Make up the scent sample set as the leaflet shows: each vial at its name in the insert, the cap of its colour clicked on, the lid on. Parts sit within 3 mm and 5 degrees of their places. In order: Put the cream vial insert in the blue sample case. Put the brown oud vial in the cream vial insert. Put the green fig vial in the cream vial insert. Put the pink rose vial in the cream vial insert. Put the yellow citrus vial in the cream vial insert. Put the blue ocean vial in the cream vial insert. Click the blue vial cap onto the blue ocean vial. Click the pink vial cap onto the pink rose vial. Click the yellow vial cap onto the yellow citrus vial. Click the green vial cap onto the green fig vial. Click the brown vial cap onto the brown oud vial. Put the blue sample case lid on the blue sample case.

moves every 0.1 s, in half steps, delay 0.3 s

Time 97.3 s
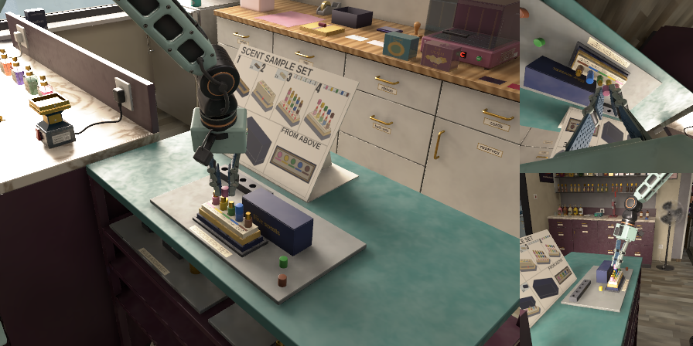C530 R482631471500595531400500498015e435504405

hold
hold
hold
R500500500
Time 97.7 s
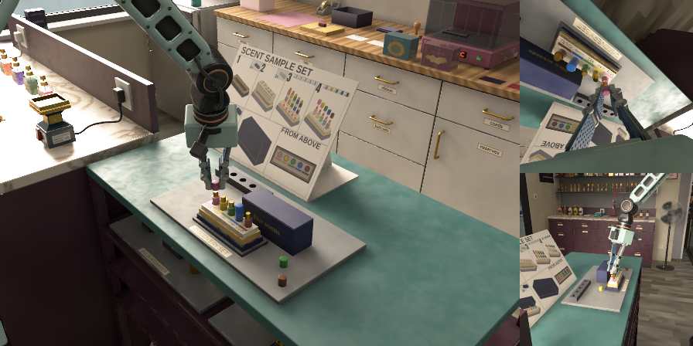C530 R479633476498595531400500494015e436506408

R499502498
R501504497
R502506499
R500510500
R500512500
R500512500
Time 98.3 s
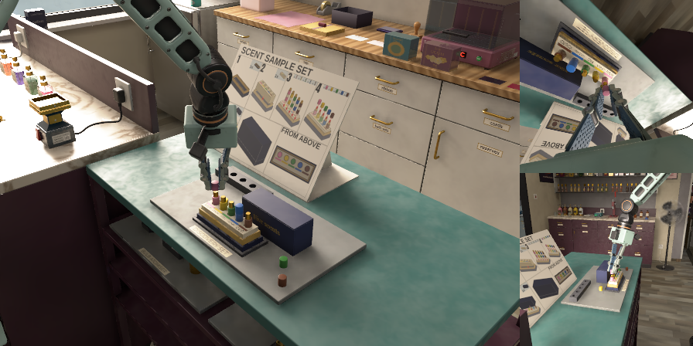C530 R479634475498595531400500494015e437506408

R500510500
R500510500
R500512500
R500512500
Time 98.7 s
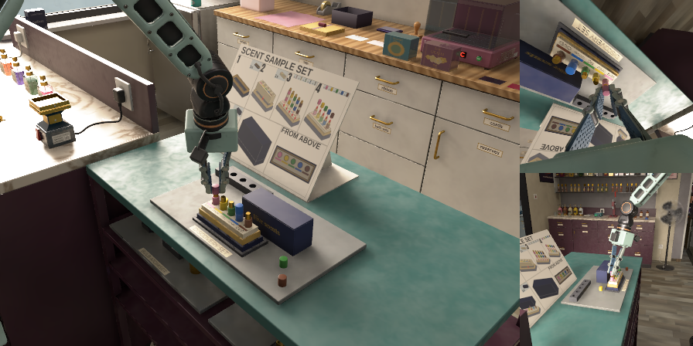C530 R479636476498595531400500494015e438507409

R499512498
R499514498
R499512498
R500508500
